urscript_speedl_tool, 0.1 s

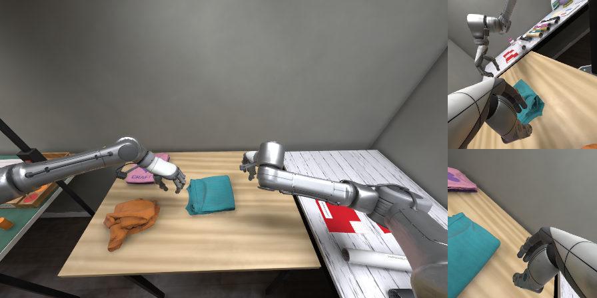R 107 537 468, 0 100 0, -18 0 98, 31, tips 15 27 134, 25 74 135, 7 74 135, -11 75 131. L -211 547 394, 0 100 0, -100 0 4, 32, tips 15 -27 134, 25 -74 135, 6 -75 135, -12 -75 131. Base. Camera 676, 0 65 76, 100 0 0

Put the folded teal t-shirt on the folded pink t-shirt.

speedl(in_tool([-0.089, -0.056, 0.013, 0.01, -0.03, 0.57]), a=5) # right
rq_move(178) # right
set_thumb([0.000, 0.000, 0.000]) # right
set_index([0.000, 0.000, 0.000]) # right
set_middle([0.000, 0.000, 0.000]) # right
set_ring([0.000, 0.000, 0.000]) # right
speedl(in_tool([-0.018, 0.019, -0.013, 0.00, -0.01, 0.12]), a=5) # left
rq_move(177) # left
set_thumb([0.000, 0.000, 0.000]) # left
set_index([0.000, 0.000, 0.000]) # left
set_middle([0.000, 0.000, 0.000]) # left
set_ring([0.000, 0.000, 0.000]) # left
set_base([0.000, 0.000, 0.00])
